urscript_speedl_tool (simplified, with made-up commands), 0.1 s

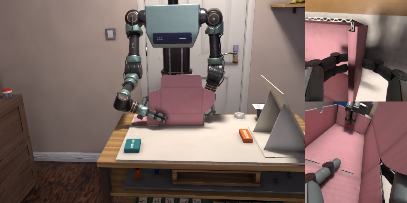R 38 554 1366, 91 41 -6, 10 -36 -93, 65, tips 0 -42 142, 12 41 143, -12 40 143. L 235 560 1405, -32 95 -7, 95 31 -7, 21, tips 0 19 128, 12 -16 132, -12 -23 128. Base. Camera 592, -1 32 95, 100 3 0

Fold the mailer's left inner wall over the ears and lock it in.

right: speedl(in_tool([0.000, 0.000, 0.000, 0.00, 0.00, 0.00]), a=5)
right: rq_move(112)
right: set_thumb([0.000, 0.000, 0.000])
right: set_index([0.000, 0.000, 0.000])
right: set_middle([0.000, 0.000, 0.000])
left: speedl(in_tool([0.002, 0.007, -0.017, 0.23, 0.07, 0.04]), a=5)
left: rq_move(245)
left: set_thumb([0.000, -0.012, -0.008])
left: set_index([0.000, 0.013, -0.012])
left: set_middle([0.000, 0.000, 0.000])
set_base([0.000, 0.000, 0.00])
